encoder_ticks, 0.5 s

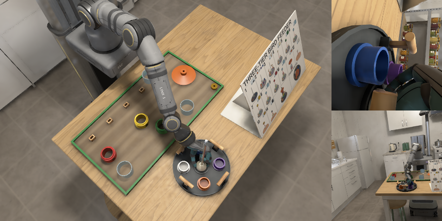R joints 1 72 -21 69 -50 -23 5, 683 -140 27, 41 -50 -76, 77 64 0, 21, tips 12 16 105, 13 62 105, 6 38 52. Torso joints 558. Base. Camera 811 -401 1001, -35 32 -88, 76 65 -7
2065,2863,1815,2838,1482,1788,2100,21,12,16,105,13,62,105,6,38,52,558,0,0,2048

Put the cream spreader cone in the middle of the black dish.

2067,2862,1816,2838,1478,1788,2103,25,11,14,105,13,65,105,6,38,52,558,0,0,2048
